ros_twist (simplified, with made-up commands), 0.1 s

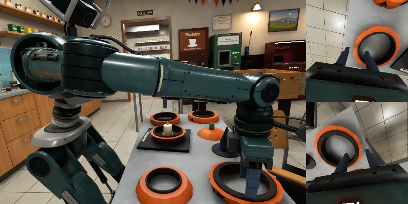R 575 -357 74, 1 1 -100, -20 -98 -1, 50. L 377 312 78, 0 0 -100, 0 -100 0, 46. Base. Camera 410 -699 350, -10 97 -24, 99 9 -6

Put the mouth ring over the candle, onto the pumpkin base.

right_twist: {linear: {x: 0.003, y: -0.012, z: -0.041}, angular: {x: 0.00, y: 0.00, z: 0.00}}
right_gripper: {position: 0.050}
left_twist: {linear: {x: 0.000, y: 0.000, z: 0.000}, angular: {x: 0.00, y: 0.00, z: 0.00}}
left_gripper: {position: 0.046}
cmd_vel: {linear: {x: 0.000, y: 0.000}, angular: {z: 0.00}}
